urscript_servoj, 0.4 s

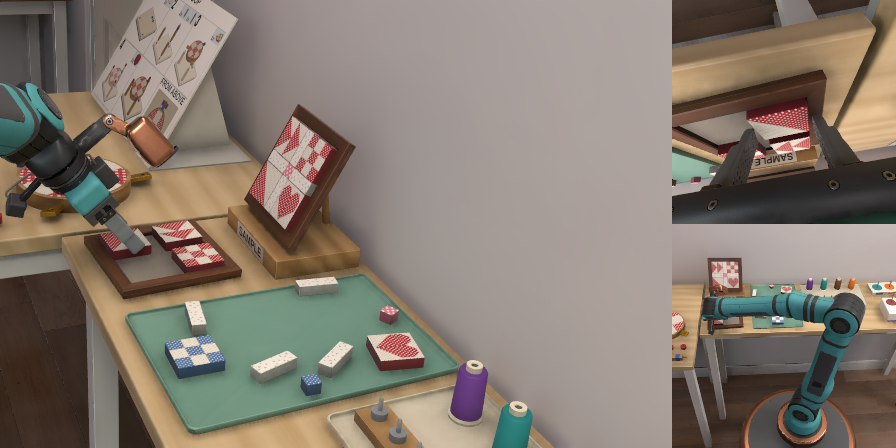R joints -83 -11 124 -40 53 79, 238 507 34, 55 26 -80, -42 91 0, 63. Camera 366 -694 635, 13 90 -43, 99 -10 9
servoj([-1.4503, -0.1994, 2.1640, -0.6992, 0.9229, 1.3751])
rq_move(109)

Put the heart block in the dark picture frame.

servoj([-1.3621, -0.2482, 2.1355, -0.6550, 0.9463, 1.2611])
